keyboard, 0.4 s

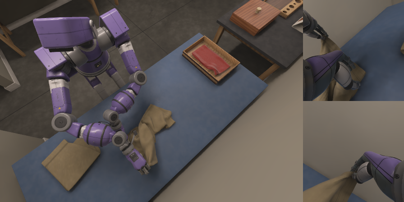R -51 886 -22, 35 84 -42, 54 -55 -64, 0, tips 11 49 120, 22 55 125, 3 59 126, -12 50 122. L -217 1000 142, 1 100 -3, -46 3 89, 43, tips 15 -18 125, 21 -76 125, 4 -76 125, -12 -76 122. Base. Camera 1059, -3 92 38, 100 3 0

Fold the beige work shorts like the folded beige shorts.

L> a1 f4 s1
